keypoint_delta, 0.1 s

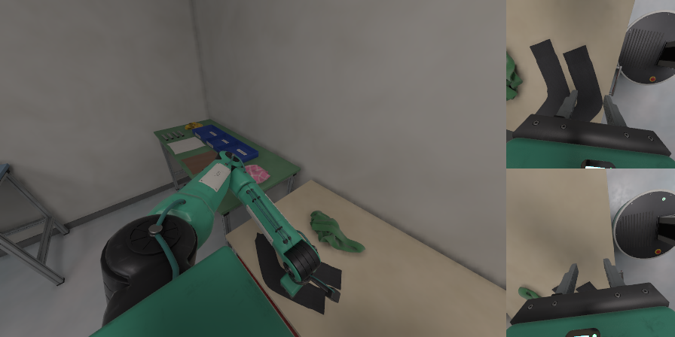R 302 635 48, 13 99 11, -77 17 -61, 50. L 146 632 239, 13 99 11, -77 17 -61, 50. Base. Head 52 34. Camera 1581, 0 57 82, 100 0 0

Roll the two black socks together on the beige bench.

R499500501 L499500501 B500554499
